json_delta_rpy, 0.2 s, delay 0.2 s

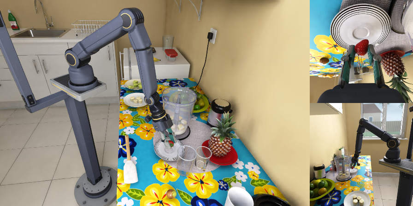R 563 94 61, 44 6 -90, 5 99 9, 31. Camera 829 -411 640, -49 68 -55, 80 60 3

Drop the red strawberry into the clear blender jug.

{"arm": {"position": {"x": -1.5, "y": 4.6, "z": 56.9}, "rotation": {"roll": -0.3, "pitch": 0.0, "yaw": 0.4}, "grip": 0.28}}
